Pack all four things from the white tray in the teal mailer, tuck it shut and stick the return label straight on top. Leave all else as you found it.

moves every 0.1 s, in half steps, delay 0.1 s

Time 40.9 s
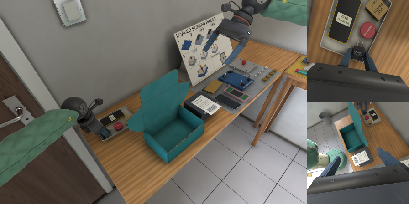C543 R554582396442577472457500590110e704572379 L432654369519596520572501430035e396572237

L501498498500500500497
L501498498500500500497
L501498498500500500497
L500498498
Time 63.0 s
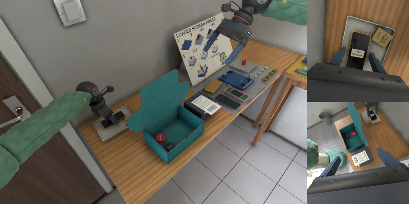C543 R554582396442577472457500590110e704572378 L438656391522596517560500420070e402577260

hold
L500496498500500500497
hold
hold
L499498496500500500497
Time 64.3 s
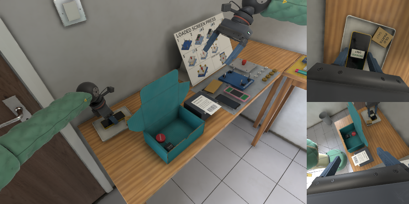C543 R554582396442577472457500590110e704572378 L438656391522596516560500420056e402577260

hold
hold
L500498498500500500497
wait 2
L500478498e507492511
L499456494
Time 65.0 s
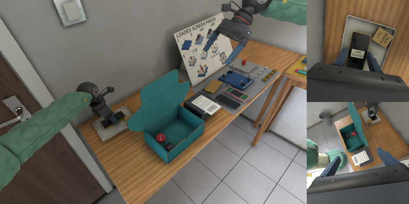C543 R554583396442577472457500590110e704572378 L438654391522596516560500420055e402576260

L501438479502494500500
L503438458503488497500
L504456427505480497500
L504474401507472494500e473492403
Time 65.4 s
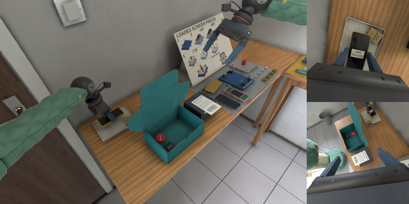C543 R554582396442577472457500590110e704572378 L439644383522596520566501425055e399571249

L505484388507468494500
L506484386509466494500
L509486387508466492500
L509486387506466492500e485518384
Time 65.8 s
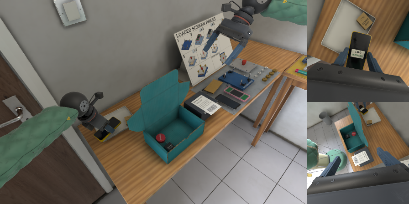C543 R554582396442577472457500590110e704572379 L440641360520593531582502443055e394572222

L519482397505466495500e496508402
L535478402505464495500e500508410
L550476416503464497500
L561474428501464498500
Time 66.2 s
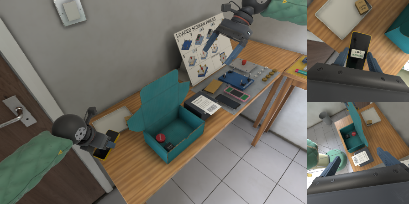C543 R554582395442577472457500590110e703572379 L448637338512591540595501469055e393574201

L579470441502462500500
L589468449500462500500e509464512
L592468456500462500500e511450530
L592470462498462499500e513444546
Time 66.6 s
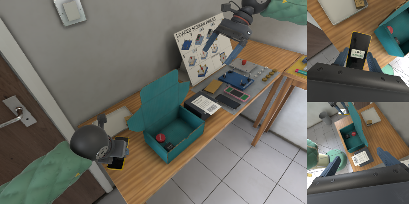C543 R553582396442577472457500590110e703572379 L463632329502590543600501493055e395569199

L591476477498462499500e517436572
L590482498498464499500e525424599
L590490524495464497500e535414632
L585496548493464496500e548416653
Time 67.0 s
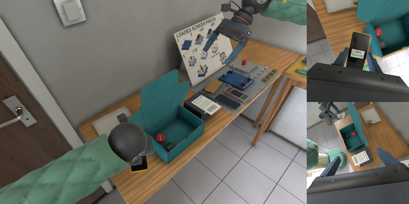C543 R554582396442577472457500590110e703572379 L482628328492591540598500519055e400553218

L579504568491464496500e557428665
L573510575491466496500e562448660
L570510580493468496500e566462653
L568510581493470496500e569472646
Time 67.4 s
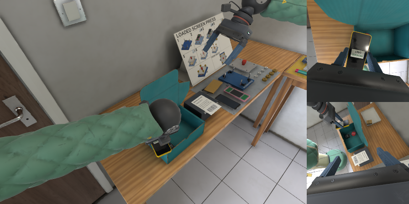C543 R554583396442577472457500590110e703572379 L500631346485594530589500546055e413540250

L566510579493470496500e571482636
L563508576493472497500e570490623
L551508560495476497500e557500596
L537504543497484497500e543504570
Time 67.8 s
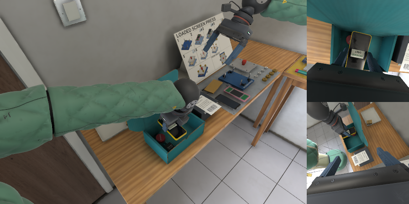C543 R554583396442577472457500590110e703572379 L512633361482596522578501562055e428536274

L517500521500492498500
hold
hold
hold
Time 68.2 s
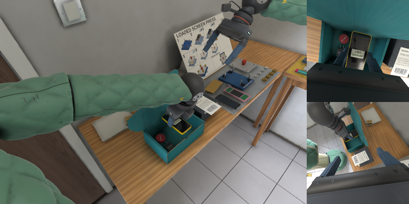C543 R554582395442577472457500590110e703572379 L513633363482596521577500563055e430535278

L501512498
L501530498
L500550498
L498560499
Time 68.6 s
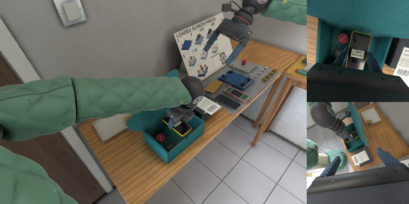C543 R554583396442577472457500590110e703572379 L514639363482596521577500563055e430538280

L497564497e502536534
L499558496e503532532
L499548496e502530528
L501536498e501528522
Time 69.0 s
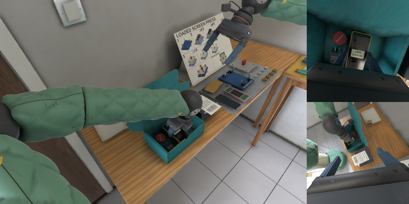C543 R554583396442577472457500590110e703572379 L513652363482596521577500563055e430544286

L500524498e500522518
L499518496500500500509e500520516
L499508496e501512512
hold
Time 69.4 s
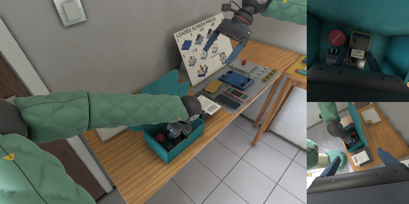C543 R554582396442577472457500590110e703572379 L513657362482596521577500563064e430546287

hold
hold
hold
L500476498
L500452498
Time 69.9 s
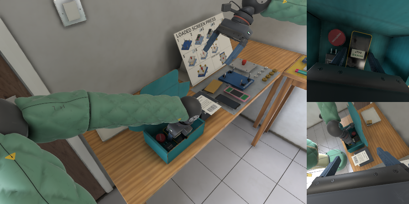C543 R554583396442577472457500590110e703572379 L513656363482596521577500563064e430546287

L500422498
L499406494e501464467
L489396486502508500500e490460449
L478396474504516501500e476470432
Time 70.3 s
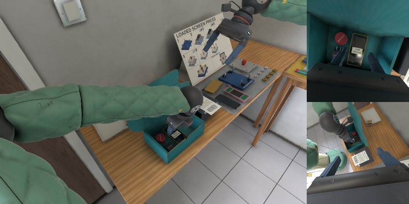C543 R554583396442577472457500590110e703572379 L513641362482596521578500563064e429537278

L464400459507526503500e459482413
L457412448507532503500e448496401
L454416445509534502500e447504397
L452416445509536502500e448510393
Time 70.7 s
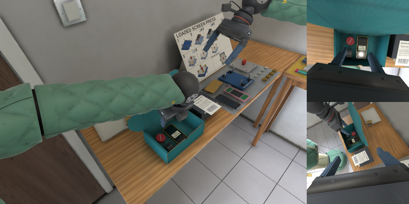C543 R554582396442577472457500590110e703572379 L505619352487594530590499544064e419534256

L454414445507536504500
L455418447507534504500
L452422452507536503500
L448434463507536503500
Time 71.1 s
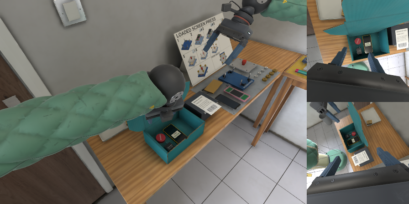C543 R554582396442577472457500590110e703572379 L496604343492592538598499522064e409539232

L442448479507536503500e465548428
L439462496504536501500e468548444
L435480513502536500500e472552468
L431492528502538500500e474556484
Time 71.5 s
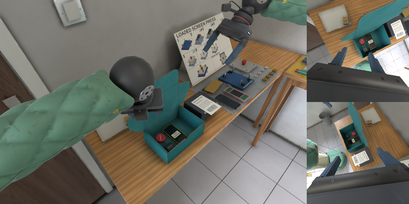C543 R554582396442577472457500590110e703572379 L484594340502591542600500496064e402549219

L427502540500538500500e477552499
L426506546500536502500e482544510
L423508549500536502500e483542516
L428510545500536500500e487538522
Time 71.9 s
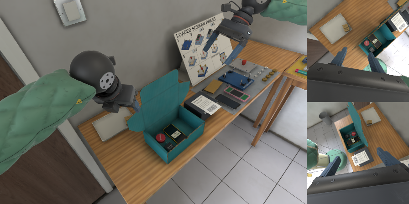C543 R554583396442577472457500590110e703572379 L467595350514591539594500466064e398558218

L433516546500538500500e488536529
L441524549502538500500e493532539
L458536549502536501500
L473546551502536501500
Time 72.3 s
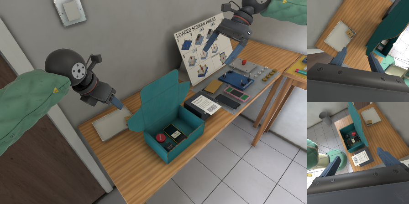C543 R554583396442577472457500590110e703572379 L454601360525591534581500442064e396565224

L491558551500536500500
L504568551500536500500
L512578553500538500500e504536579
L516578552502536500500e509534582
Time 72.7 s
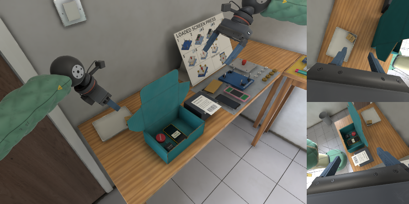C543 R554583396442577472457500590110e703572379 L454613370532591527566500425064e396572237

L518582551502536500500
L516580550500536502500
L514580550500536502500
L515576546502532500500
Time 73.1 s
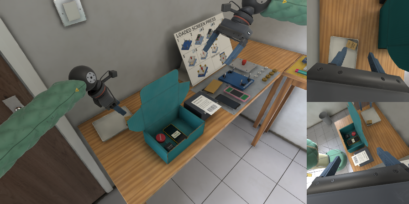C543 R554582396442577472457500590110e703572379 L457633383538591517540500409064e398580253

L511564530502522500500e514536558
L506548515500512500500
L501524504
hold
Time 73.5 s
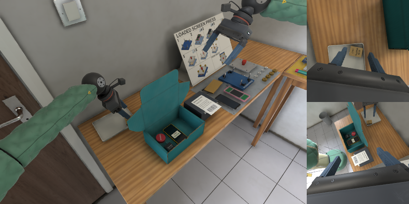C543 R554583396442577472457500590110e704572378 L459644388540591512530500405064e400585260

hold
hold
L500510498
L500524498
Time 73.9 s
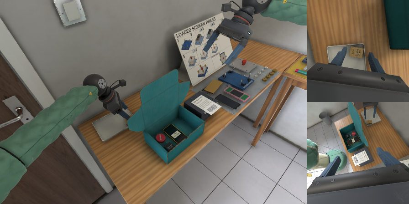C543 R554582396442577472457500590110e704572378 L459645388540591513530500405064e400585260

L500536498502498500500
L498538499
L498532499500498500500
L499522496
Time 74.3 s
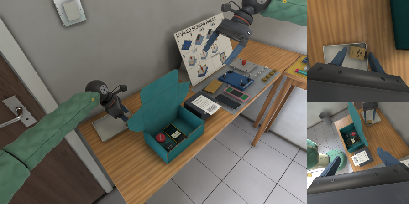C543 R554583396442577472457500590110e704572378 L459653388540591513531500405064e399589260

L501510498
hold
hold
L499496496500500500497
L499498496500500500496
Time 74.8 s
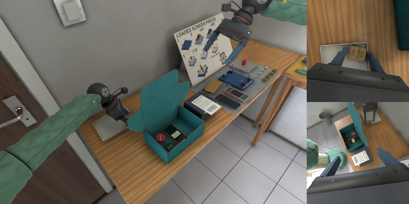C543 R554582396442577472457500590110e704572378 L459654388540591513531500405064e399590260

hold
L500498498502500500497
hold
L500496498500500500497
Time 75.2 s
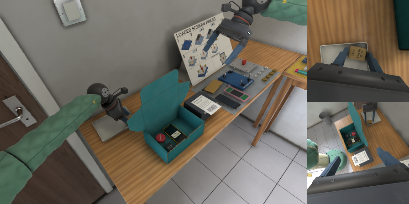C543 R554583396442577472457500590110e704572378 L459654388540591514531500405058e399590260

hold
L500496498500500500497
hold
L499498496500500500497
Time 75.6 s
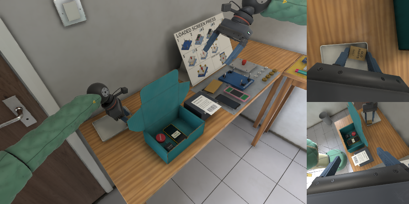C543 R554583396442577472457500590110e704572378 L459654388540591513531500405052e399590260

hold
L500498498500500500497
hold
hold
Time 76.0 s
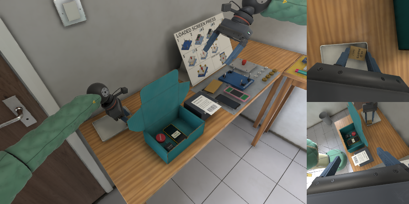C543 R554583396442577472457500590110e704572378 L459654388540591513531500405048e399590260

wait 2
L500478498e504494507
L499456496e506480507
L500434492
L501426485500498500500
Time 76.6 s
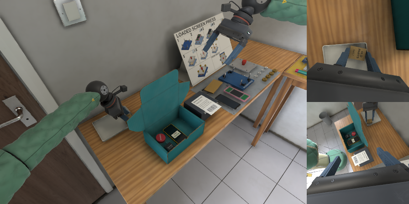C543 R554583396442577472457500590110e704572378 L459647388540591513531500405048e400586259

L502412475500496500500
L501404461500494500500
L501398452500492500500e496462464
L502398448500492500500e498458464
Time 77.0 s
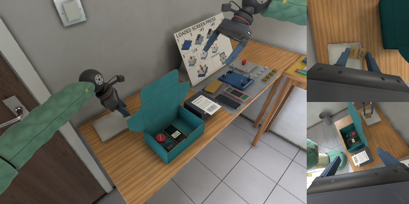C543 R554583396442577472457500590110e704572378 L459631382540591515535500406048e398578252

L505398450500492500500e498462464
L506400447500492500500e498468466
L513406442500492500500e497472460
L523416433500492498500e498472457
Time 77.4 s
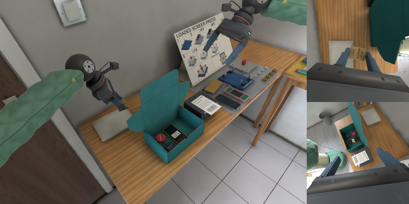C543 R554582396442577472457500590110e704572379 L460610372538591517540501409048e398570241

L538436423500492498500
L548456417500490500500
L560476412500490500500
L567488417500492500500e497492460
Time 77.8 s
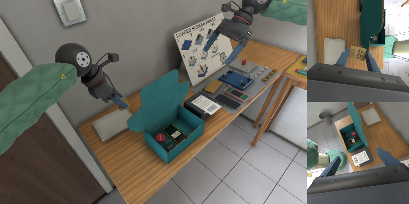C543 R554582396442577472457500590110e704572379 L471598354537591521547501412048e396567229

L575502423500490500500e499490469
L583512433500490498500e500492484
L588526463500490498500e506490517
L591540495498492499500e512484553
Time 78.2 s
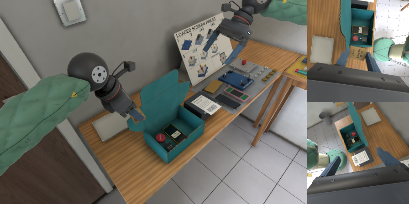C543 R554582395442577472457500590110e703572379 L487601341536590523554501416048e397564225

L585552530498492500500e517484582
L577556550500494500500e521488598
L571556557502494500500e525490601
L569556560502494500500
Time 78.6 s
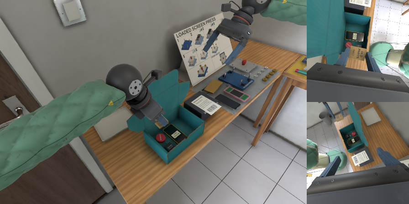C543 R554583396442577472457500590110e703572379 L504612350534591525558500418048e401560242

L569556558500494500500
L569556560500494500500
L565554559502494500500e540502600
L562552555502494500500e543502595
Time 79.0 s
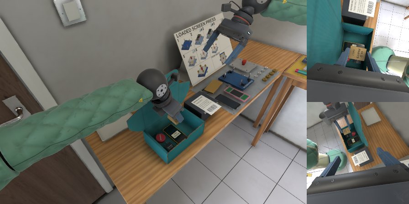C543 R554583396442577472457500590110e703572379 L517623361533591525561500421048e409559263

L549538542e536504576
L533526527502496500500
L517512512
hold
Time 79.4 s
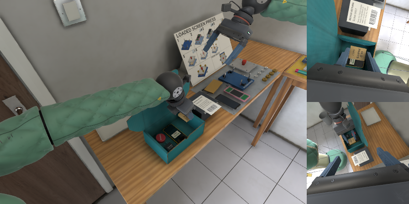C543 R554583396442577472457500590110e703572379 L526632370532591527563500423048e414558274

hold
hold
L500518498
L500542498
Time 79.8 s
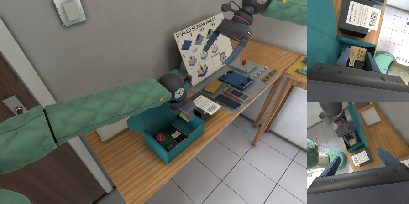C543 R554582396442577472457500590110e703572379 L527633370532591527563501423048e414559274

L498566499
L498578499e500540527
L500574498e502536526
L500556498500500500500e501530520
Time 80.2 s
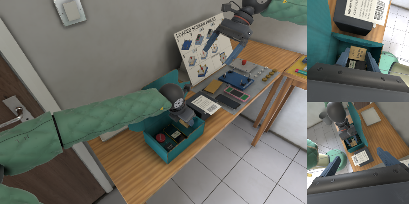C543 R554583396442577472457500590110e703572379 L526646370533591527563500423048e414565278

L500540498
L500526498500500500509
L500512498
hold
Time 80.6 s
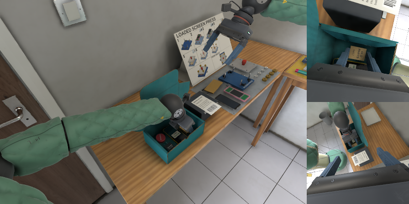C543 R554582396442577472457500590110e703572379 L526654370533591527563500423053e414568279

hold
hold
hold
R489506498503496495490 L499476496
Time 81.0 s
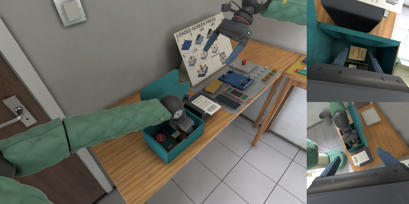C543 R554583396442577472457500590110e703572379 L526655370533591527563500423057e414569280

R478518501506494490469 L499454496
R464532504510490483500 L498426499e501472487
R454542507513486478460 L495410495500500500496
R448548508517482476470 L476412477
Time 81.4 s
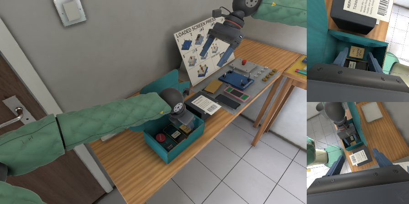C543 R547589397453584474450499587068e693568383 L526641370532591527564500423057e414562276

R447552510516482474468 L451430456500500500490
R445552511516484474500e401470533 L428448439e454504410
R448548508517484476490 L418466431500500500493e453514402
R462534505512488481500 L418476429e454522400
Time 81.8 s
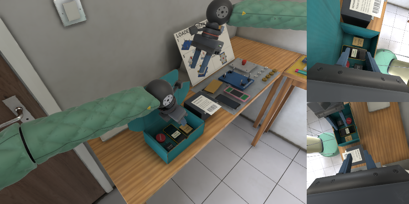C543 R536600400472594479440500580026e675562389 L513631359532591527564500423040e405561257

R477524505509492486500 L420476430500500500494e458528397
R489510505 L420476430e461530394
L418476429498500500495e467532393
R501498498 L417476433e471534394
